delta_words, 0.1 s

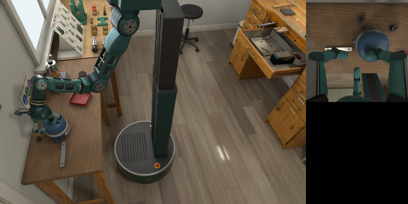R -506 899 585, -1 100 1, 34 -1 94, 45, tips 0 -33 139, 26 15 135, -26 15 135. Base. Camera 1048, 2 77 64, 100 -2 0

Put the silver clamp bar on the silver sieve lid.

R right 19 down 24 near 41 tipaway 0 open 3t500500498i502501502m497501501 B500500500
